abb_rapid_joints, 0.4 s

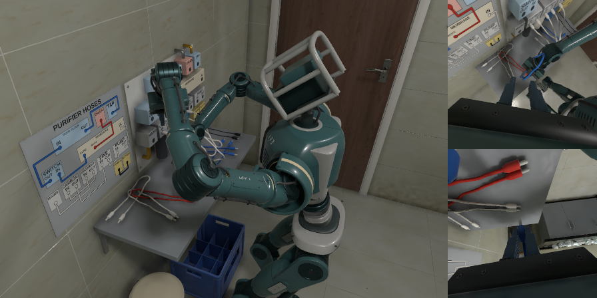R joints 103 14 -112 96 122 -32 147, 420 125 959, -4 66 -75, -99 -11 -4, 13. L joints 139 50 -99 97 127 -87 1, 425 170 1260, 28 -37 -89, -79 -61 1, 28. Torso joints 376. Base. Camera -62 955 1763, 30 -78 -56, -93 -37 1
T_ROB_R: MoveAbsJ [103.5,13.6,-112.5,95.9,122.0,-31.5,146.8], vmax, fine, tool0;
T_ROB_R: g_MoveTo 13.0;
T_ROB_L: MoveAbsJ [139.4,49.6,-98.9,97.3,126.7,-86.5,0.9], vmax, fine, tool0;
T_ROB_L: g_MoveTo 27.9;
Set_torso [375.7];
Set_base [0.0,0.0,0.0];

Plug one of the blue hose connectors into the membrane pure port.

T_ROB_R: MoveAbsJ [103.6,13.6,-112.5,96.0,122.0,-31.5,146.9], vmax, fine, tool0;
T_ROB_R: g_MoveTo 0.0;
T_ROB_L: MoveAbsJ [139.8,46.5,-104.2,98.4,122.4,-90.4,15.8], vmax, fine, tool0;
